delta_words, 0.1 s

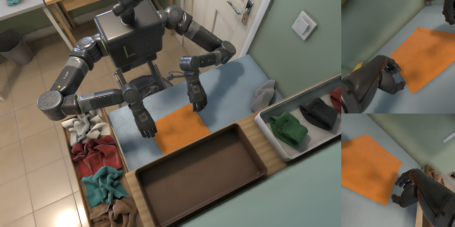R -124 970 343, 1 100 -3, 51 -3 -86, 31, tips 15 26 124, 21 70 125, 4 73 125, -12 73 122, -28 75 110. L 87 969 463, 2 100 -7, -34 7 94, 33, tips 15 -24 124, 21 -72 125, 4 -73 125, -12 -73 122, -28 -75 109. Base. Camera 1043, -3 92 40, 100 3 0

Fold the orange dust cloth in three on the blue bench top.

R left 3 down 10 away 15 tipaway 0 open 5t500495501i500502500m500499500r500500500l500500500 L left 15 down 10 away 12 tipaway 1 ccw 6 open 3t500502500i500500500m500500500l500500500 B500500500
